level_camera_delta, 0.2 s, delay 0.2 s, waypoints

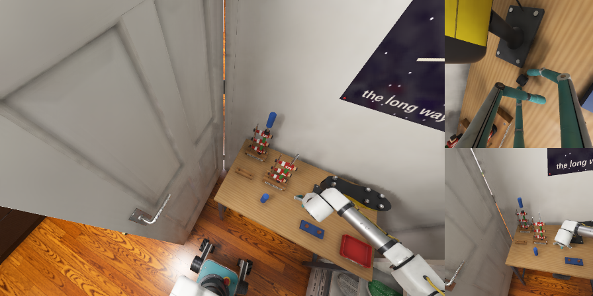R 451 964 265, 31 87 40, -53 50 -68, 60, tips 0 53 154, 24 14 199, -25 15 199. Base. Camera 986, -1 86 51, 100 1 0

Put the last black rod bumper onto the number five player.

R500501500500500500499t500500500i500500501m501499500 B500500500
